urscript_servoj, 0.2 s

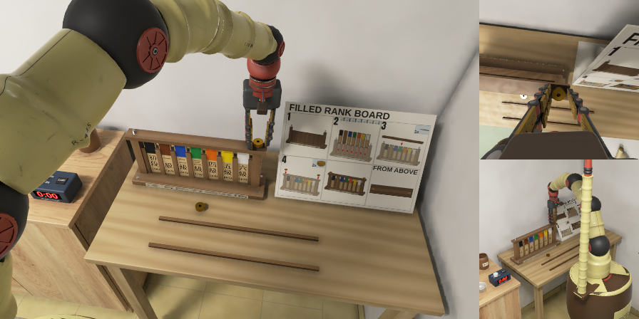R joints 22 32 32 56 0 61 -31, 698 -267 994, 0 0 -100, 15 -99 0, 36. Torso joints 253. Base. Camera 21 -310 1605, 69 10 -72, 15 -99 0
servoj([0.3827, 0.5531, 0.5540, 0.9765, 0.0040, 1.0576, -0.5375])
rq_move(185)
set_torso([0.253])
set_base([0.000, 0.000, 0.0000])

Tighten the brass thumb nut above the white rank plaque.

servoj([0.3818, 0.5584, 0.5483, 0.9777, 0.0021, 1.0591, -1.0329])
set_base([0.000, 0.000, -0.0001])
